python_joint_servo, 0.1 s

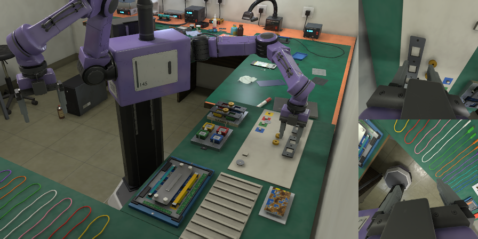R joints 165 -15 -51 105 49 -93 -27, 365 -459 1090, 0 0 -100, 0 -100 0, 94. L joints 103 54 70 81 -50 -100 -1, 570 349 856, -1 0 -100, -83 -55 1, 51. Torso joints 655. Base. Camera 1260 -489 1563, -75 40 -53, 47 88 -1
right.servo_j([2.881, -0.256, -0.893, 1.830, 0.856, -1.621, -0.463])
right.gripper.move(0.094)
left.servo_j([1.801, 0.946, 1.225, 1.418, -0.870, -1.738, -0.011])
left.gripper.move(0.051)
torso.move(0.655)
base.move(0.000, 0.000, 0.000)

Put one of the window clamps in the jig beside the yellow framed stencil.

left.servo_j([1.786, 0.925, 1.225, 1.365, -0.879, -1.723, -0.049])
